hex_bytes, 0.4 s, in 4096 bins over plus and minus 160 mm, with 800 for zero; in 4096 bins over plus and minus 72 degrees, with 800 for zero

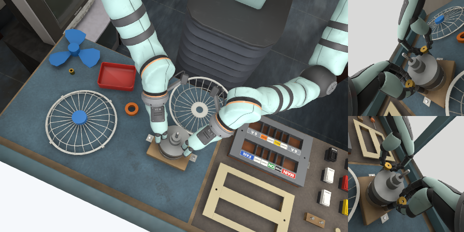R 29 644 206, -1 100 -1, 9 0 -100, 14, tips 13 23 104, 21 49 105, 5 50 105. L 123 644 166, -1 100 -1, 79 1 62, 14, tips 13 -26 104, 19 -54 105, 5 -52 104. Base. Camera 756, 10 93 37, 99 -11 0

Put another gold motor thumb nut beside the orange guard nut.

7FE7FD7E3805804800FF18008008007FD80E80B8008008008027FC7DC800800800FED800800800800800800800800800800800800
